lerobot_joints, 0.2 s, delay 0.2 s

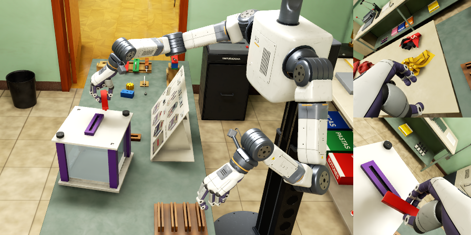R joints 63 29 -54 78 37 -85 42, 686 -205 303, -11 -6 -99, 99 -13 -10, 19, tips 15 30 124, 24 64 125, 7 65 125, -10 43 56, -22 42 51. L joints 5 29 24 120 34 -96 0, 465 424 282, 0 0 -100, -100 -9 0, 44, tips 15 -17 124, 23 -76 125, 6 -76 125, -10 -40 66, -21 -39 59. Torso joints 861. Base. Camera 868 1205 1134, -28 -79 -54, -95 30 5
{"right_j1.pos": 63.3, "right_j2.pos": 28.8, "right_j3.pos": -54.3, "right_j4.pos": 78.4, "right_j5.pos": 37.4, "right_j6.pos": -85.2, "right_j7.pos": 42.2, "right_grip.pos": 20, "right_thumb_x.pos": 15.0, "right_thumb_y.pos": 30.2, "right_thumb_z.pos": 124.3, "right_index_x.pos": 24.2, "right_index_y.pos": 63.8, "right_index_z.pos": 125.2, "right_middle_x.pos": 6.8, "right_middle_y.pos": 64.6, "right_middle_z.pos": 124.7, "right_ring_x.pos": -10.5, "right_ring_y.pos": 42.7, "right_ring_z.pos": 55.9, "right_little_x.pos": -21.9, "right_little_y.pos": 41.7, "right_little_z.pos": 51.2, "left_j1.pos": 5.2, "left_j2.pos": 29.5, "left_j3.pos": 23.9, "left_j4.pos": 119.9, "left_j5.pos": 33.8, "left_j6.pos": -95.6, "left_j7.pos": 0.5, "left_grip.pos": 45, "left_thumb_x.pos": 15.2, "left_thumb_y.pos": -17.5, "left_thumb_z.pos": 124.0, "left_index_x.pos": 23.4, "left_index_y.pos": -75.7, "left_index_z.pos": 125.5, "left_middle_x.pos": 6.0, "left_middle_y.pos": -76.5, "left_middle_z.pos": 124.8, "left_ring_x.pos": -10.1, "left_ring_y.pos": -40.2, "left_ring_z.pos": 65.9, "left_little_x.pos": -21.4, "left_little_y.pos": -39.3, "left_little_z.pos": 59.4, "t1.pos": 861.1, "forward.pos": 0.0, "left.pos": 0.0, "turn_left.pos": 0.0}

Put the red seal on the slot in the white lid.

{"right_j1.pos": 66.7, "right_j2.pos": 13.8, "right_j3.pos": -57.2, "right_j4.pos": 60.9, "right_j5.pos": 26.1, "right_j6.pos": -84.7, "right_j7.pos": 62.3, "right_grip.pos": 5, "right_thumb_x.pos": 16.8, "right_thumb_y.pos": 47.2, "right_thumb_z.pos": 118.7, "right_index_x.pos": 22.6, "right_index_y.pos": 54.3, "right_index_z.pos": 122.4, "right_middle_x.pos": 6.3, "right_middle_y.pos": 56.9, "right_middle_z.pos": 121.9, "right_ring_x.pos": -10.7, "right_ring_y.pos": 42.9, "right_ring_z.pos": 55.6, "right_little_x.pos": -21.3, "right_little_y.pos": 41.3, "right_little_z.pos": 51.6, "left_j1.pos": 5.2, "left_j2.pos": 29.4, "left_j3.pos": 23.9, "left_j4.pos": 120.0, "left_j5.pos": 33.8, "left_j6.pos": -95.6, "left_j7.pos": 0.5, "left_grip.pos": 45, "left_thumb_x.pos": 15.0, "left_thumb_y.pos": -17.6, "left_thumb_z.pos": 124.0, "left_index_x.pos": 23.5, "left_index_y.pos": -75.6, "left_index_z.pos": 125.5, "left_middle_x.pos": 6.5, "left_middle_y.pos": -76.9, "left_middle_z.pos": 124.8, "left_ring_x.pos": -10.2, "left_ring_y.pos": -41.0, "left_ring_z.pos": 65.8, "left_little_x.pos": -21.2, "left_little_y.pos": -39.4, "left_little_z.pos": 59.4, "t1.pos": 861.3, "forward.pos": 0.0, "left.pos": 0.0, "turn_left.pos": 0.0}
